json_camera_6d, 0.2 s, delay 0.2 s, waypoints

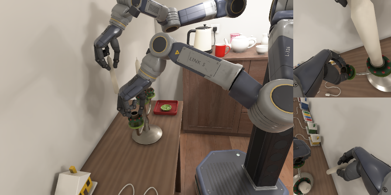R -132 -118 633, 11 87 48, -89 30 -35, 11, tips 15 32 125, 24 58 125, 6 58 126, -10 41 61, -21 40 55. L -43 48 587, 10 87 48, 99 -15 6, 22, tips 14 -27 125, 24 -64 126, 6 -65 126, -10 -40 66, -21 -39 60. Base. Camera 1288, -11 -87 -48
{"right": {"position": [-0.132, -0.118, 0.633], "rotation": [0.444, 0.388, -0.808, -0.890, 0.297, -0.346], "gripper": 0.011, "thumb": [0.015, 0.032, 0.125], "index": [0.024, 0.058, 0.125], "middle": [0.006, 0.058, 0.126], "ring": [-0.010, 0.041, 0.061], "little": [-0.021, 0.040, 0.055]}, "left": {"position": [-0.043, 0.048, 0.587], "rotation": [-0.125, -0.472, 0.873, 0.987, -0.151, 0.060], "gripper": 0.022, "thumb": [0.014, -0.027, 0.125], "index": [0.024, -0.064, 0.126], "middle": [0.006, -0.065, 0.126], "ring": [-0.010, -0.040, 0.066], "little": [-0.021, -0.039, 0.060]}, "base": [0.000, 0.000, 0.000]}

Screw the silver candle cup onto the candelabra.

{"right": {"position": [-0.132, -0.118, 0.633], "rotation": [0.438, 0.389, -0.810, -0.892, 0.301, -0.338], "gripper": 0.000, "thumb": [0.015, 0.036, 0.124], "index": [0.024, 0.057, 0.125], "middle": [0.006, 0.056, 0.125], "ring": [-0.010, 0.040, 0.062], "little": [-0.021, 0.040, 0.056]}, "left": {"position": [-0.043, 0.049, 0.587], "rotation": [0.424, -0.474, 0.772, 0.899, 0.117, -0.422], "gripper": 0.007, "thumb": [0.017, -0.040, 0.121], "index": [0.023, -0.060, 0.124], "middle": [0.006, -0.061, 0.123], "ring": [-0.010, -0.040, 0.062], "little": [-0.020, -0.040, 0.056]}, "base": [0.000, 0.000, 0.000]}
